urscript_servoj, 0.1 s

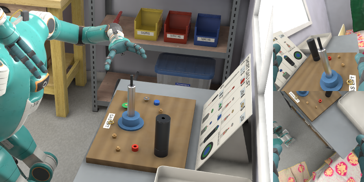R joints 107 131 -22 114 -37 105 -102, 272 -343 440, 37 24 -90, 75 -65 13, 126, tips 0 -75 146, 12 74 147, -12 74 147. L joints 32 61 4 132 -74 35 -140, 455 117 239, 40 -91 -7, -88 -36 -32, 126, tips 0 75 145, 12 -74 147, -12 -74 147. Torso joints 372. Base. Camera 760 -1385 1040, -14 84 -52, 98 18 2
servoj([1.8613, 2.2914, -0.3783, 1.9814, -0.6483, 1.8311, -1.7744]) # right
rq_move(0) # right
set_thumb([0.000, -0.075, 0.146]) # right
set_index([0.012, 0.074, 0.147]) # right
set_middle([-0.012, 0.074, 0.147]) # right
servoj([0.5657, 1.0705, 0.0744, 2.3104, -1.2904, 0.6164, -2.4399]) # left
rq_move(0) # left
set_thumb([0.000, 0.075, 0.145]) # left
set_index([0.012, -0.074, 0.147]) # left
set_middle([-0.012, -0.074, 0.147]) # left
set_torso([0.372])
set_base([0.000, 0.000, 0.0000])

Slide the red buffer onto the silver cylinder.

servoj([1.8623, 2.2920, -0.3798, 1.9812, -0.6486, 1.8311, -1.7754]) # right
servoj([0.6520, 1.1087, -0.0376, 2.3273, -1.4291, 0.5379, -2.2892]) # left
rq_move(27) # left
set_thumb([0.000, 0.063, 0.145]) # left
set_index([0.012, -0.062, 0.147]) # left
set_middle([-0.012, -0.062, 0.147]) # left
